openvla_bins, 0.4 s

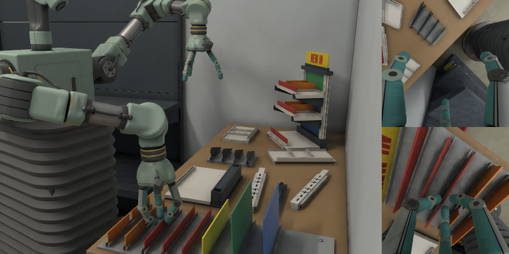R -73 219 955, 9 97 21, -93 1 36, 20, tips 0 -18 146, 15 9 147, -15 8 147. L 28 -193 1465, 0 97 25, -59 20 -78, 142, tips 0 82 147, 71 -41 147, -71 -41 147. Base. Camera 1260, 0 -97 -25

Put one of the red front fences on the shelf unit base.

129 133 129 128 128 128 10 128 132 128 124 125 128 133 125 128 128 128 128 128 128 128 255 128 128 128 128 128 128 128 128 128 128 128 128
